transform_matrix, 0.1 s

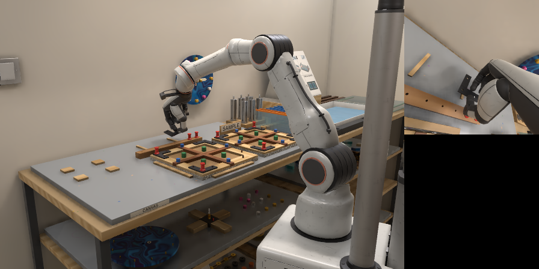R 732 -308 906, -10 -16 -98, 89 -46 -1, 5, tips 24 46 155, 25 83 157, 9 61 98, -14 57 88, -30 57 79. Base. Camera -116 979 1312, 48 -84 -26, -87 -49 -1
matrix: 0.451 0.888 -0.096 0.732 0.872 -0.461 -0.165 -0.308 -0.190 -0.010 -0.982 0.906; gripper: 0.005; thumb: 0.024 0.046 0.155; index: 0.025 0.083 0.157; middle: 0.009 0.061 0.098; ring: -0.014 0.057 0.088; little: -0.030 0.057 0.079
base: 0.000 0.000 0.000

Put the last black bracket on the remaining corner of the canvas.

matrix: 0.334 0.940 -0.069 0.706 0.928 -0.341 -0.149 -0.303 -0.164 -0.014 -0.986 0.919; gripper: 0.000; thumb: 0.026 0.059 0.150; index: 0.028 0.071 0.151; middle: 0.009 0.061 0.094; ring: -0.014 0.058 0.084; little: -0.030 0.058 0.076
